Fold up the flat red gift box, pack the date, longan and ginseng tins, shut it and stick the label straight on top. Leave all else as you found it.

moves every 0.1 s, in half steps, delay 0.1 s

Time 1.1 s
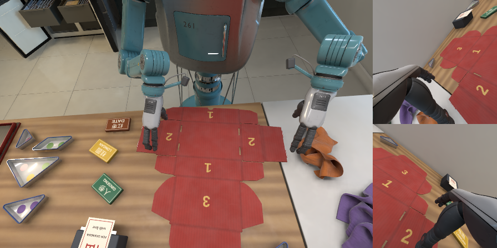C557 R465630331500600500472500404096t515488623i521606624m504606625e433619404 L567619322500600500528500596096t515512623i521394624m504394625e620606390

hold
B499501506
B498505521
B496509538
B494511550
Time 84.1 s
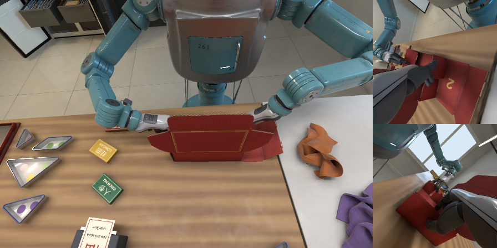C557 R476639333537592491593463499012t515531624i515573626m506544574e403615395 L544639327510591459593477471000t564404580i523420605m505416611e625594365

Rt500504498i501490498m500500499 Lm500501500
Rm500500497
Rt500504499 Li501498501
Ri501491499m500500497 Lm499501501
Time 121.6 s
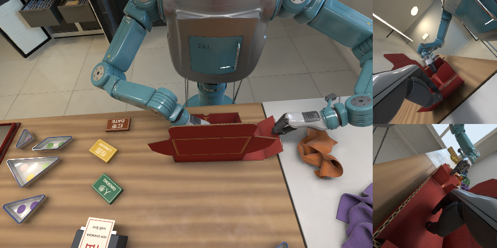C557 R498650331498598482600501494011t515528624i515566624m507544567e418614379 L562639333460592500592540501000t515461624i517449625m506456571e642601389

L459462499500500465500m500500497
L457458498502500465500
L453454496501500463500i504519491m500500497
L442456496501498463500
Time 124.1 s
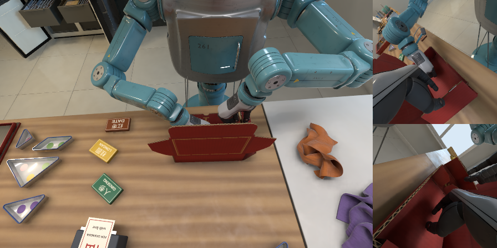C557 R498650331498598482600501494011t515528623i515566624m507544567e418614379 L528621333536593500593464501017t515477624i515433625m506456567e599584349

Lt500500501m500500502
L499490496t500494501m500500502
L499464496t500492501m500500502
L512458498499500508500m500500502
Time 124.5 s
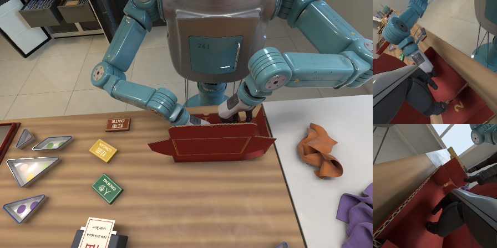C557 R498650331498598482600501494011t515528623i515566624m507544567e418614379 L528621333536593500593464501023t516482625i515431626m506457571e599584349

L536478497498500521500m500500502
L557498498496500531500m500500502
Rt501502500i501497500m500500499 L563504499496500535500
L561506499496500533500
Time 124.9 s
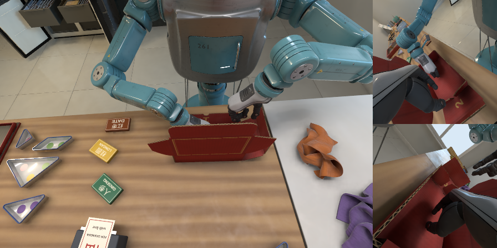C557 R498650331498598482600501494011t515528623i515566624m507544567e418614379 L534615333523597498597477502017t516476625i515431626m507457573e609585354

L558506497496500533500
L558506497496500533500e582518572
L561506499496500533500
L561508499496502535500
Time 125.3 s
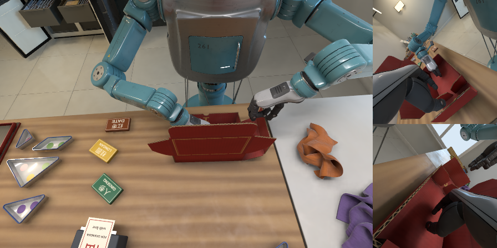C557 R498650331498598482600501494011t515528623i515566624m507544567e418614379 L546616333498600495600502502017t516476625i515431626m507457574e628591367

L561514499496502535500
L558524497498500533500
L555538498498500533500
Ri501498500 L544556496500500533500
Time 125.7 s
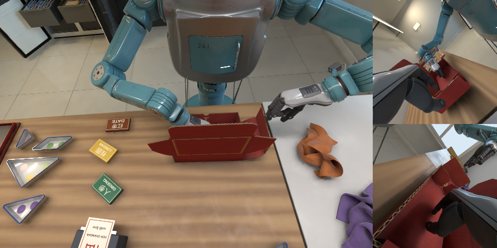C557 R498650331498598482600501494011t515528623i515566624m507544566e418614380 L559619333470595491595530501017t516476625i515431626m507457574e643593388

Rt501501500 L528574495499500527500
L503586495500500520500
L481590497500500512500e490538500
L467570498499500508500
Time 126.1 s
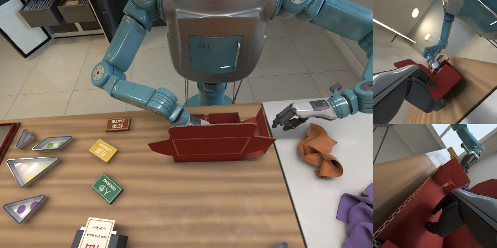C557 R498650331498598482600501494011t515528623i515566624m507544566e418614379 L563632333454588491589546501017t516476625i515431626m507457574e645597394

Rt501503500i501497500 L463536499499500506500
Ri501496500 L467508498500500510500
Rm500500499 L475494498501500514500
L481492497501500518500
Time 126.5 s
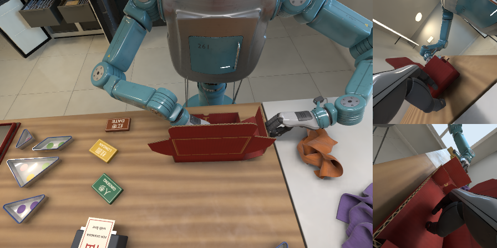C557 R498650331498598482600501494011t515528623i515566624m507544566e418614379 L556641333448585490585552501017t516476625i515431625m507457574e642604392

Rt501502500i501498500 L479492498500500524500
Rt501501500i501499500m499500501 L475486496499500529500
Rt501500500m499500502 L465470496499500529500
Rt500499501i500500501m500500503 L453466496500500520500i499499500e479532494
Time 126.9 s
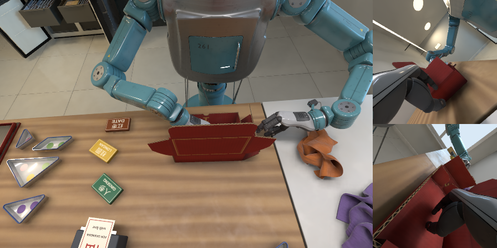C557 R498650331498598482600501494011t515528624i515566624m507544566e418614379 L551638333435575490575566501016t516476625i516432625m507457574e640609393

Rm500500503 L441476499
Rt501501500i501498500m500500502 L441490499501500492500
Ri501499500 L449498497502500477500
Rt501500500i501500500 L460502495501500469500
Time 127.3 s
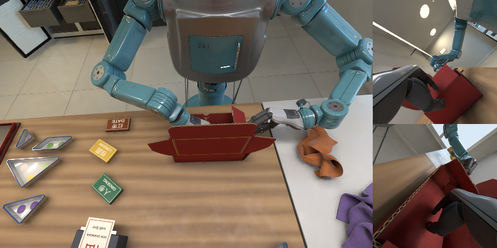C557 R498649331498598482600501494011t515529624i515565624m506544569e418614379 L540632333430571490571571501016t516476625i515432625m507457574e635613389

Rt500499501i500500501 L469506497500500465500i500499500
Rm500500501 L477510498502500465500
Rt500501500i500499500 L481514497502500465500
Rt501500500 L487518496500500467500
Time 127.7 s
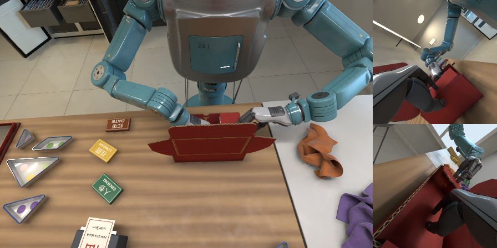C557 R498649331498598482600501494011t515529624i515566624m506544569e418614379 L534633333448585491585552501017t516476625i515431625m507457574e634606380

Rt501499500i501500500 L493520495501500471500
Ri501501501 L497522496500500480500
Ri501499501m500500501 L499522496501500486500
Rt501501500i501498500m500499500 L501518496i500501500e497494492
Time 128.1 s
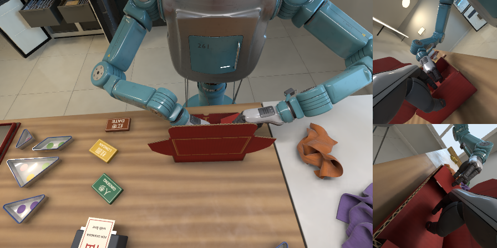C557 R498650331498598482600501494011t515529623i515566624m506544570e418614379 L533637333466594491594534501017t516476625i515430625m507457574e630602374

Rm500500499 L500512498
Ri500499500m500500498 Li500502500
hold
Rt501502500i501497500 Li501503500
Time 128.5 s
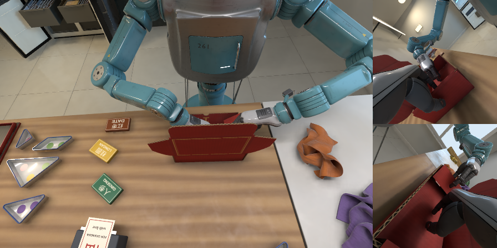C557 R498650331498598482600501494011t515529623i515566624m506544569e418614379 L533639333469595491595531501017t516476625i515430625m507457574e630601373

Ri501497500m500500498 L502506498t499494500i501500500
L502506498501500504500
L502508498501500506500t500494500
L502506498501500506500t500497499i500505499
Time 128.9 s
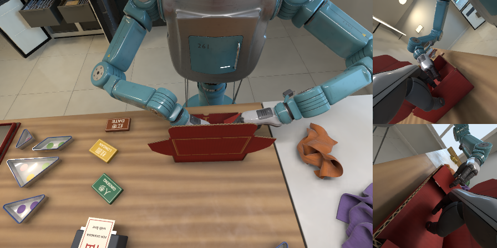C557 R498650331498598482600501494011t515528623i515566624m507544567e418614379 L533639333467594491594533501014t515472625i515428626m507457574e630602374

L502506498499500506500t501495498i501509498m500500499
L502506498499500506500t501495498i501510498m500500497
L502504498501500506500
L504504497i501508499m500500497
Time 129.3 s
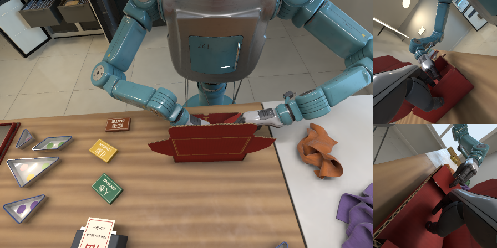C557 R498650331498598482600501494011t515528623i515566624m507544567e418614379 L533639333464593490593536501012t515471624i515430625m507457572e631603375

Ri501498500
L506504497
hold
Li501509498
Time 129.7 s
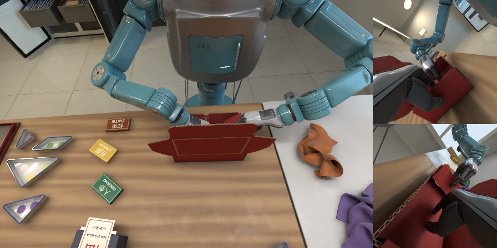C557 R498650331498598482600501494011t515529623i515566624m507544567e418614379 L533639333463592491593537501011t515470624i515429626m507457570e631603375

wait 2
Lt500493500
Lt500492500
Lt500493500
Li501510498
L502504498
hold
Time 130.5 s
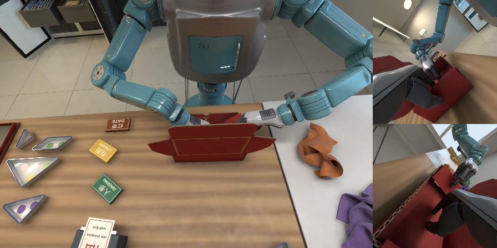C557 R498650331498598482600501494011t515529623i515566624m507544567e418614379 L534639333463592491593537501009t515467625i515429626m507457570e632603376

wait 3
L502502498t501493498i501507499m500500504
L504502497t502486495i502514497m500500501
Lt502480493i503520495m500500497
L504502497m500500497
Lt501484494m500500497
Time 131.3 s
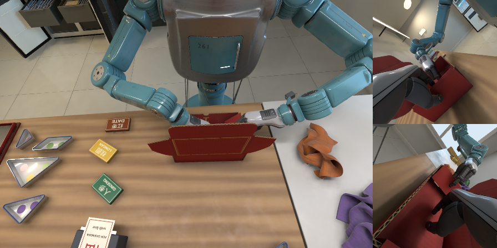C557 R498650331498598482600501494011t515529623i515566624m507544567e418614379 L534639333463592491593537501003t515463623i516432625m507457570e632603376

Lt502486495i502516495m500500497
Lt502487495
Lm500500497
Lm500500497
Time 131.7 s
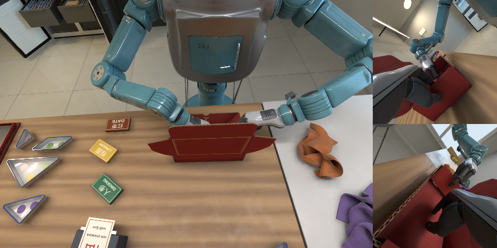C557 R498650331498598482600501494011t515529623i515566624m507544567e418614379 L534640333463593491593537501001t515461623i516433625m507457566e632603376

L500502498
L500506498t501489496i501515495m500499498
L502510498
L502516498i502514496
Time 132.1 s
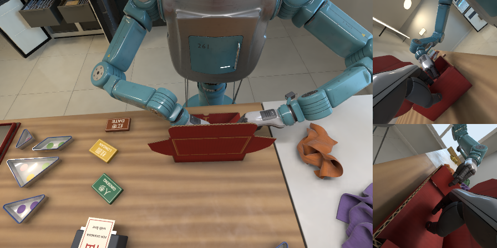C557 R498650331498598482600501494011t515529623i515566624m507544567e418614379 L534640333463592491593537501001t515460623i515433625m507456563e632603376

L501522496502500498500t502490496i502514496m500499499
L501526496501500494500t502491497
L500530498500500490500
L497534496502500487500t502491497
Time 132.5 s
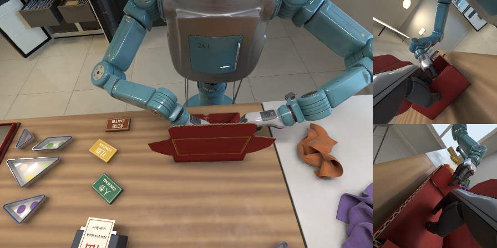C557 R498650331498598482600501494011t515529623i515566624m507544567e418614379 L535641333464593490593536501000t515458622i515432625m507455562e632604376

L497534496503500485500
L497536496503500483500
L495538497503500481500
L495540497503500481500
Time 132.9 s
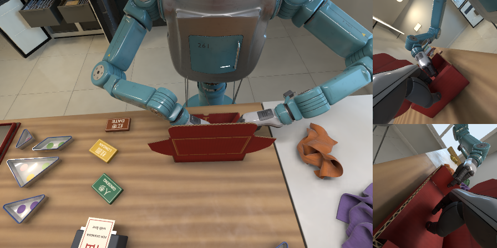C557 R498650331498598482600501494011t515529623i515566624m507544567e418614380 L535641333472595489596528501000t515458622i515434624m507454561e631602374

hold
L498540498505500493500
L500538498i502508498
hold
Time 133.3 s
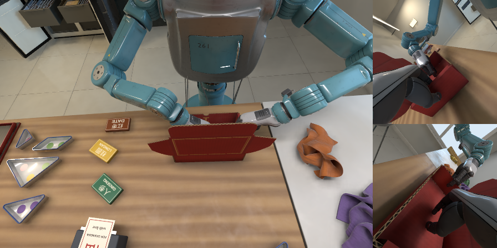C557 R498650331498598482600501494011t514529623i515566624m507544567e418614380 L534642333477597489597523501000t515458622i516439623m507454561e629601372

hold
Rt501501500m500500501
hold
hold
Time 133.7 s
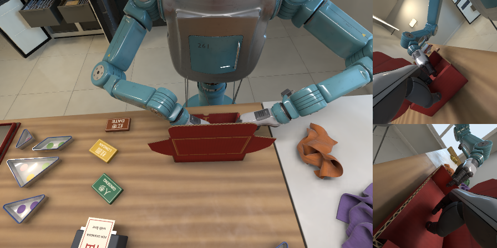C557 R498650331498598482600501494011t514529623i515566624m507544567e418614379 L534642333478597489597523501000t515458622i517439624m507454562e629601372

L500536498505500495500t501492497i500506498
L499538496507500493500t501494498i500505499
L499540496506500491500t501495499i500503499
L500542498t501496499i500502499
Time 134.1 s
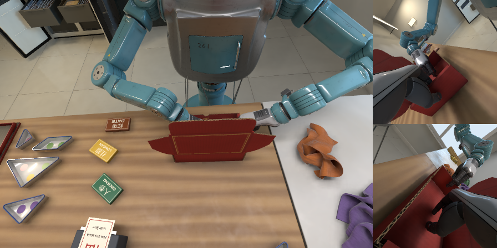C557 R498650331498598482600501494011t514529623i515566624m507543567e418614380 L534642333479597489598521501000t515459622i516439624m507454561e629601372

L500542498505500493500t501496499
Lt501496499i500501500
L502540498
Rm500501500 Lt501496499i500500501
hold
L504542497
L504544497t501496499
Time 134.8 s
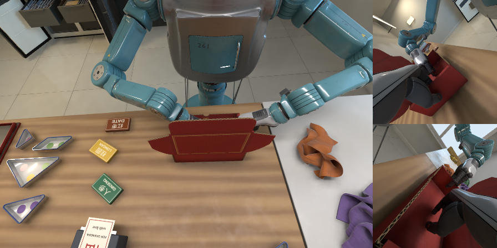C557 R498650331498598482600501494011t514529623i515566624m507544567e418614380 L534643333481597488598519501000t515461623i516439624m507454560e628601371

L504546497
L504548497
hold
hold
L504546497t501491497i501505498m500501504
L506544497t502484494i502512496
Lt502483493i502512495m500501503
Lt502482493i502512495
Li502512495
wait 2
L502534498508500488500t501491497i501506498m500500501
L498522498507500482500t500501500i500501500
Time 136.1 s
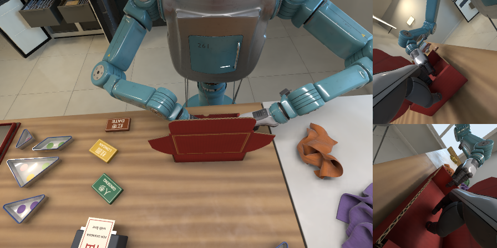C557 R498650331498598482600501494011t514529623i515566624m507544567e418614380 L534643333481597488598519501000t515460623i516441623m507454560e628601371

L495514497507500482500i500499500
L495508497506500487500t500502500i500499500
L495502497504500491500t500502500i500498500
Rt501502500i501497500m500500499 L496498499503500493500t500503500i500497500
